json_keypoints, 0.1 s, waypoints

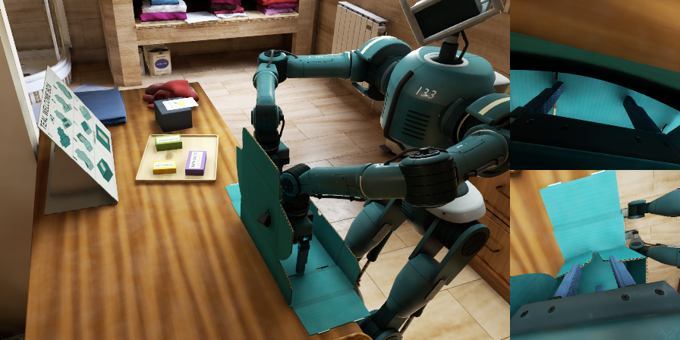R 451 -73 83, -5 0 -100, -100 -3 5, 53. L 457 105 15, 1 0 -100, 2 -100 0, 110. Base. Camera 831 822 778, -30 -78 -55, -94 34 3
{"right": {"points": [457.8, -73.0, 202.5, 487.6, -71.6, 80.7, 414.9, -73.6, 84.7]}, "left": {"points": [455.5, 105.2, 134.9, 458.0, 40.3, 14.9, 456.0, 170.0, 14.9]}, "base": [0.0, 0.0, 0.000]}

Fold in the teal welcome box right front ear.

{"right": {"points": [456.2, -71.5, 191.8, 488.3, -70.6, 70.5, 414.5, -72.7, 73.4]}, "left": {"points": [452.7, 107.0, 126.9, 454.7, 42.3, 6.8, 452.4, 172.3, 7.1]}, "base": [-0.3, -0.7, 0.000]}
